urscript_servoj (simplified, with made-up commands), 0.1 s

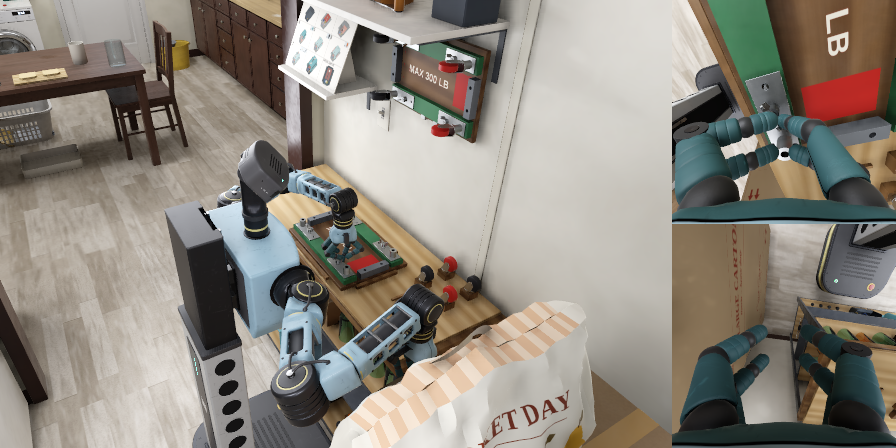R joints 82 126 -63 133 -72 101 91, 232 -450 162, 1 0 -100, -16 99 0, 33, tips 19 -25 131, 19 25 131, -19 25 131, -19 -25 131. L joints 81 39 -78 122 -93 99 66, 370 95 78, 1 0 -100, 96 -27 1, 0, tips 2 0 133, 19 -13 106, -19 -13 105, -19 13 106. Torso joints 592. Base. Camera -330 -1045 1129, 42 71 -57, 86 -51 1
right: servoj([1.4259, 2.2025, -1.0948, 2.3175, -1.2610, 1.7633, 1.5802])
right: rq_move(179)
right: set_thumb([0.019, -0.025, 0.131])
right: set_index([0.019, 0.025, 0.131])
right: set_middle([-0.019, 0.025, 0.131])
right: set_ring([-0.019, -0.025, 0.131])
left: servoj([1.4183, 0.6860, -1.3590, 2.1370, -1.6183, 1.7317, 1.1601])
left: rq_move(255)
left: set_thumb([0.002, 0.000, 0.133])
left: set_index([0.019, -0.013, 0.106])
left: set_middle([-0.019, -0.013, 0.105])
left: set_ring([-0.019, 0.013, 0.106])
set_torso([0.592])
set_base([0.000, 0.000, 0.0000])

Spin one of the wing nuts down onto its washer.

right: servoj([1.4279, 2.2058, -1.0939, 2.3199, -1.2590, 1.7641, 1.5796])
left: servoj([1.4064, 0.7239, -1.3535, 2.2433, -1.6095, 1.7294, 1.2284])
left: set_thumb([0.000, 0.001, 0.133])
left: set_ring([-0.019, 0.012, 0.106])
set_base([0.000, 0.000, 0.0002])
